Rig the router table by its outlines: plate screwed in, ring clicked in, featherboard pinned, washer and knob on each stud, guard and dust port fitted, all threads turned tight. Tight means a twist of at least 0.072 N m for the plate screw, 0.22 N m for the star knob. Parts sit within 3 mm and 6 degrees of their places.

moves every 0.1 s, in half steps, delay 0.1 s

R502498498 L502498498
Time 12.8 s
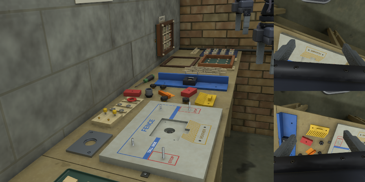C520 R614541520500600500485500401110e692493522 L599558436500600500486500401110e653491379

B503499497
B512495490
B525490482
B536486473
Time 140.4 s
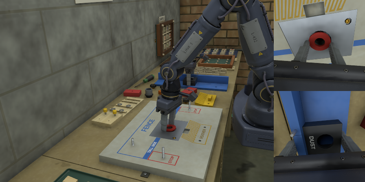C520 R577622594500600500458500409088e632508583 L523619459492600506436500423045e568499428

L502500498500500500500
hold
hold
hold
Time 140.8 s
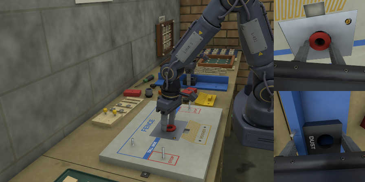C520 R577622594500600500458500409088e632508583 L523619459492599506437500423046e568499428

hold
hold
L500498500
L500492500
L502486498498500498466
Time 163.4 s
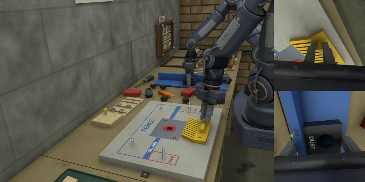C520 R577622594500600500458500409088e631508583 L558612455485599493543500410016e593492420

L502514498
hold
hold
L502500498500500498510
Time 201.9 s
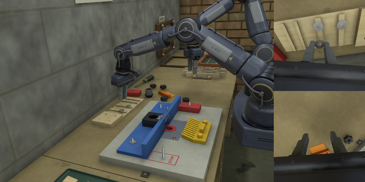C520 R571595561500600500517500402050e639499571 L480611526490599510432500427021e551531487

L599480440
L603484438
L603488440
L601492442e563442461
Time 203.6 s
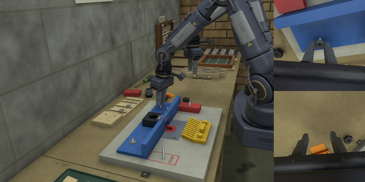C520 R571595561500600500517500402050e639499571 L521612502490599510432500427021e577499469

L500504498
L500510496
L500516496
L502520498
L502514498
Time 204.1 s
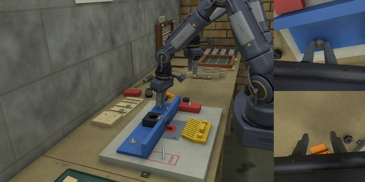C520 R571595561500600500517500402050e639499571 L521614501490599510432500427021e576500470

hold
hold
L502498498498500500510
hold
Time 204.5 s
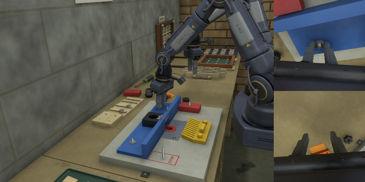C520 R571595561500600500517500402050e639499571 L521616501490599509432500427021e575501470

L502500498500500500500
hold
hold
L500498500
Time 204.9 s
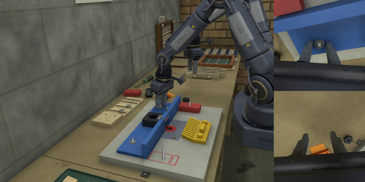C520 R571595561500600500517500402050e639499571 L521616501490599509432500427031e575501471

L500490500
L502478498
L498466504500498502537
L494462516502496502500
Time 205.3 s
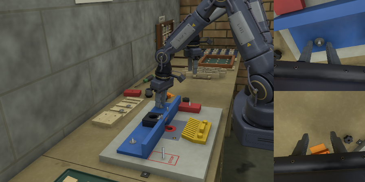C520 R571595561500600500517500402050e639499571 L521612501490599509432500427031e576500470

L481470540504492504500
L467482567506488506500
L458494589506484508500
L454500597506480510500e495542576
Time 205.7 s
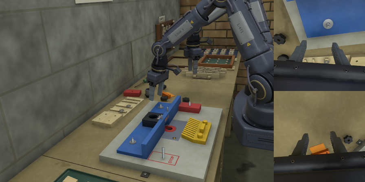C520 R571595561500600500517500402050e639499571 L515607513486598511438500422066e578501473

L452502601508480510500e495550578
L450502603508480510500
L450504603508480512500
L450506599508480512500
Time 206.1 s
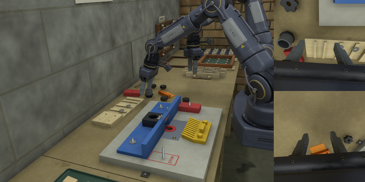C520 R571595561500600500517500402050e639499571 L505608536477596513450499413068e577511490

L450506597506480512500
L450508597506480512500
L452512593506482512500
L457516581506484512500
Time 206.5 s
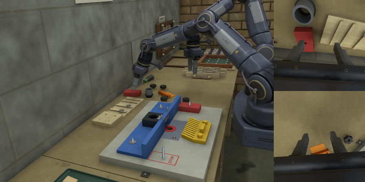C520 R571595561500600500517500402050e639499571 L494610558467594512464499407068e574528504

L469520557504488508500
L483524528502494504500
L494518510
L498506500
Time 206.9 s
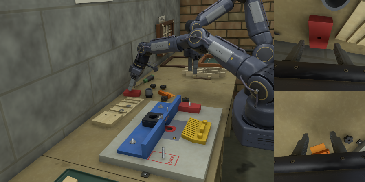C520 R571595561500600500517500402050e639499571 L489615569462592511471499404068e568546510

hold
hold
L502498498
L502502498
L502510498
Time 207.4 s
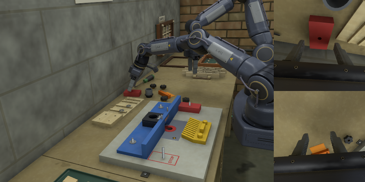C520 R571595561500600500517500402050e639499571 L488616569462592511471500404068e568547510

L500520498
L500524496
L502522496
L502520498
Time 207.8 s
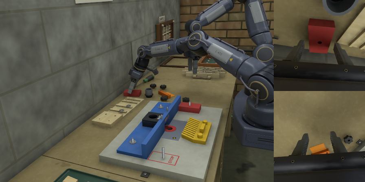C520 R571595561500600500517500402050e639499571 L488620569462592511471500404068e567548511

L502512498
L500504498
hold
hold
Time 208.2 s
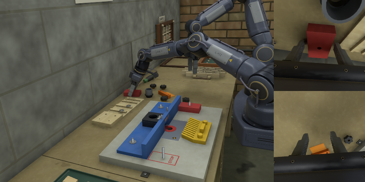C520 R571595561500600500517500402050e639499571 L488623570462592511471500404068e567550511

L502498496502500502460
L502498496502500502460
L502496498500500500460
L500498498500500500460
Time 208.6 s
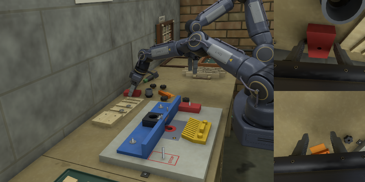C520 R571595561500600500517500402050e639499571 L488623569461591512471500404061e568549511

L500500496500500500460
L502500496500500500490
L502500496500500500490
L502500496500500500490
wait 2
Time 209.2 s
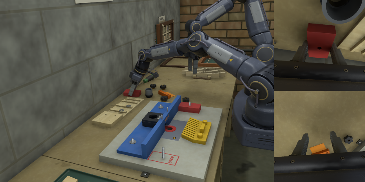C520 R571595561500600500517500402050e639499571 L488623569461591512471500404049e568549511

hold
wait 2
L500482498
L502462494
L504440474500502500500
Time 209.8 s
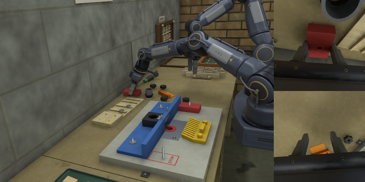C520 R571596561500600500517500402050e639499571 L488621569461591512471500404049e568549511

L509428448
L513436420500502500500e535408471
L518454396500502500500e537406461
L520466380500502500500e531406449
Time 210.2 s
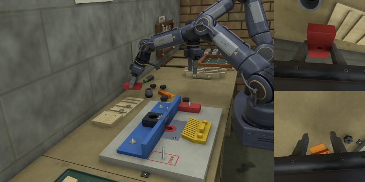C520 R571595561500600500517500402050e639499571 L490608556461591513469500405049e573533506

L520472378498504500500
L520478378
L520482380500502500500
L520482380500502500500
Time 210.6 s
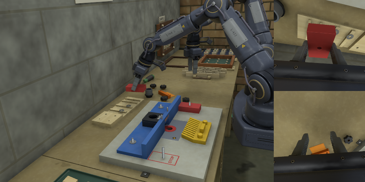C520 R571595561500600500517500402050e639499571 L494602531461591514467500406049e579513493

L520482378498502500500
L520486380498504498500
L520486380
L520486382500502500500
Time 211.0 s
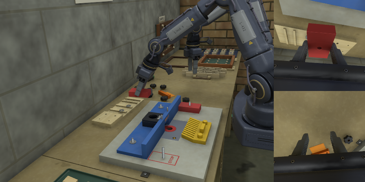C520 R571595561500600500517500402050e639499571 L498599504462591515465500406049e580500475

L520486380500502500500
L520488378500504500500
L520490378e516480412
L520490380498502500500
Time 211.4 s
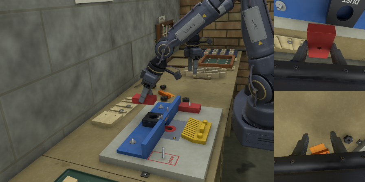C520 R571595561500600500517500402050e639499571 L502596478462591516462500407049e582493454

L520490380498502500500
L520492382500504500500
L520492378
L520494380500502500500
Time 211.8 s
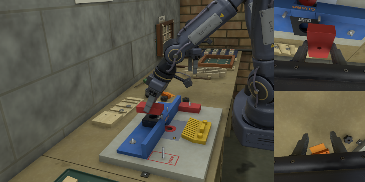C520 R571595561500600500517500402050e639499571 L506595452462591517460500408049e587491433

L520496382498502500500
L522502380498502500500
L520510384500504500500
L516526404
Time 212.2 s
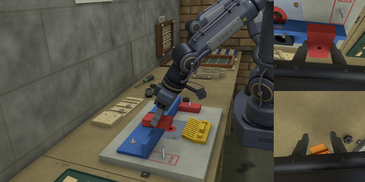C520 R571595561500600500517500402050e639499571 L510595426463591517458500409049e593492418

L511540424498502500500
L507540460
L504534486
L504520498
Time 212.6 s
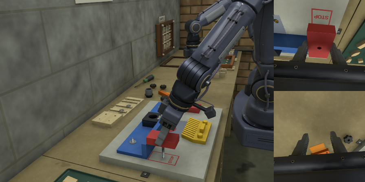C520 R571595561500600500517500402050e639499571 L511603412463591518457500410049e586493421

hold
hold
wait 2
L502498502
hold
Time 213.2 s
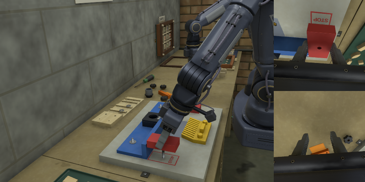C520 R571595561500600500517500402050e639499571 L512605412463591517457500410049e583494422

L502496502
hold
L502498500
hold
R498504502 L502500500
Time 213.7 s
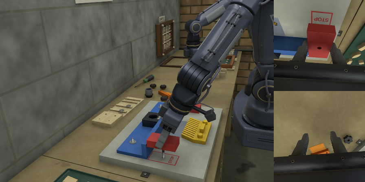C520 R571595561500600500517500402050e639499571 L512604413463591517457500410049e583494422

R492514506 L502504498
R472522517 L502508498
R443526533 L502508500
R423526543 L502508500
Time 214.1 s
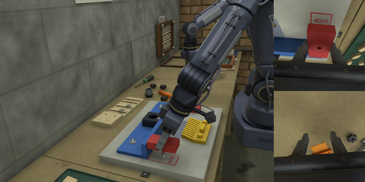C520 R566599564500600500517500402050e635501573 L512606412463591517457500410049e582494423

R413524548 L502510500502500500500
R407522552 L504508500
R407522554
R409524552 L502500500
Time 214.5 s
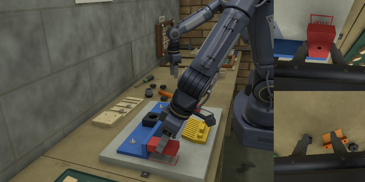C520 R546605575501600500517500402050e619510579 L512608412463591518457501410049e580495423

R407526552
R409528550
R419530547e432578505
R441530533
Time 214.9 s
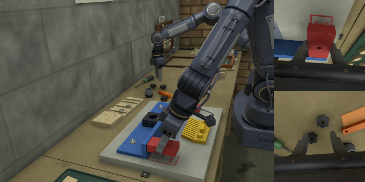C520 R527611586501600500517500402050e602525581 L512608412463591518457501410049e579495423

R470530519
R490520506
R500508502
hold
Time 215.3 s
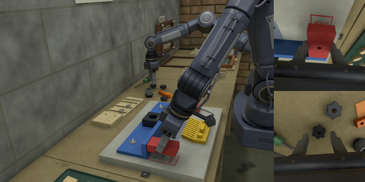C520 R520617590501600500518500402050e595535581 L512608412463591518457501410049e580495423

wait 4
R504498502
hold
hold
hold
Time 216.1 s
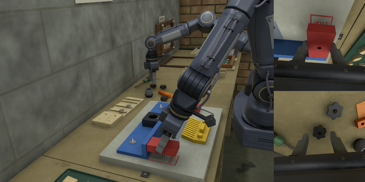C520 R521616590500600500517500402050e595534582 L512608412463591518457501410049e580495423

R502510500500498500500 L502512500
R502522498500496500500 L502528500
R502528498 L502536500
R502524500 L502534498
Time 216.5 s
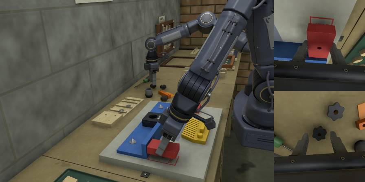C520 R521619590500600500519500402050e595535582 L512611412463591518457501410049e577496423

R504514500 L504520500
hold
hold
R502498500500500500460
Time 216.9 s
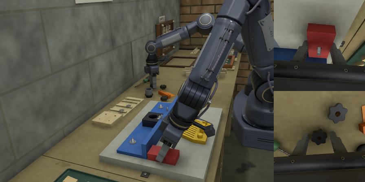C520 R521622590501600500519500402050e594537582 L512616412463591518457500410049e573498423

R502498500498500500460
R502498500498500502460
R502498500
hold
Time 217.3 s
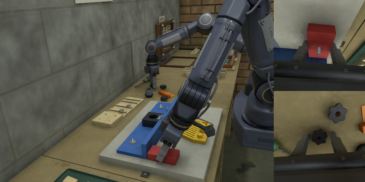C520 R521622590500600499519499402047e594537583 L512616412463591518457500410049e573498423

R502498500502500500460
hold
hold
hold
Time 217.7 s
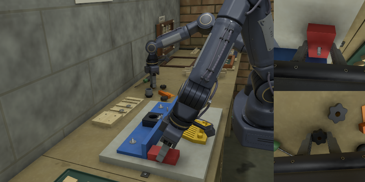C520 R521622590500600500519500402034e594537582 L512616412463591518457500410049e573498423

hold
hold
hold
L502500500500500500511
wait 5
L502488500
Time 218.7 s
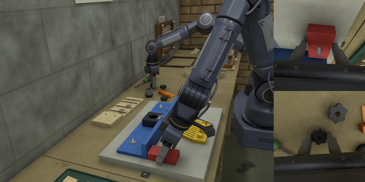C520 R521622590500600500519500402034e594537582 L512616412463591518457500410060e572498423

L502472500
L500452506500500500476e532482513
L496436516e546478511
L485440542498502498500
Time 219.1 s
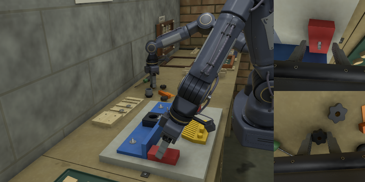C520 R521622590500600500519500402034e594536582 L512611413463591518457501410060e577496424

L473458574496504494500
L464480599496506492500
L460494609496506492500
L460500615496506492500
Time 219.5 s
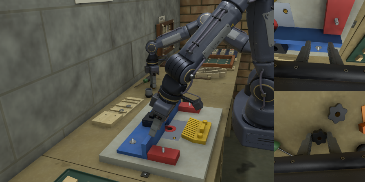C520 R521622590500600500519500402034e594536582 L506602427467593517455500411036e581493430

L460504611496506492500
L460508611496506494500e458524591
L460510611496506494500e462530593
L460510611496506492500e462536589
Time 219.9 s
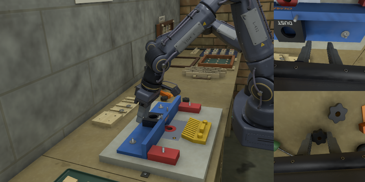C520 R521622590500600500519500402034e594536582 L497603452474595515451500413036e572496449

L460510609498506492500e465540581
L460512607496506494500
L460514609496506494500
L460516607496506494500
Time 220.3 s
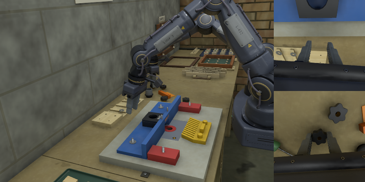C520 R521622590500600500519500402034e594536582 L488606477480597512447500415036e565505468

L460518609496506494500
L462520603496506494500
L464524595496506494500
L473528574498504496500
